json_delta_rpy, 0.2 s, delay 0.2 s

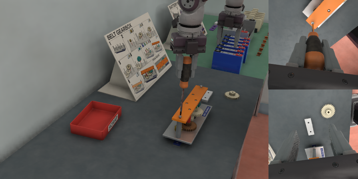R 346 -277 1081, 1 0 -100, -100 0 -1, 60. L 382 176 1120, 0 0 -100, -84 -55 0, 30. Base. Camera 127 1055 1541, 38 -79 -47, -90 -45 2

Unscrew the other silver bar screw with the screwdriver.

{"left": {"position": {"x": -0.5, "y": 0.5, "z": 0.1}, "rotation": {"roll": 0.1, "pitch": 0.0, "yaw": -24.6}, "grip": 0.22}}
